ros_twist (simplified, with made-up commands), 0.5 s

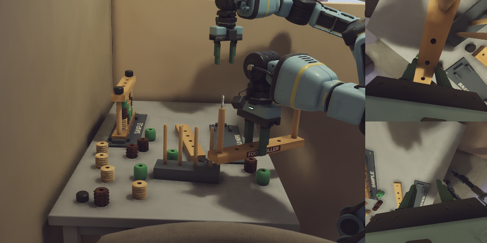R 605 -20 221, 0 1 -100, -65 -76 -1, 50. L 370 463 98, 1 1 -100, 80 -60 0, 44. Base. Camera 160 1502 504, 35 -88 -31, -93 -38 3

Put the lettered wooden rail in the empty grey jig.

right_twist: {linear: {x: 0.000, y: 0.000, z: 0.000}, angular: {x: 0.00, y: 0.00, z: 0.00}}
right_gripper: {position: 0.050}
left_twist: {linear: {x: 0.053, y: -0.183, z: -0.025}, angular: {x: 0.00, y: 0.00, z: 0.70}}
left_gripper: {position: 0.031}
cmd_vel: {linear: {x: 0.000, y: 0.000}, angular: {z: 0.000}}
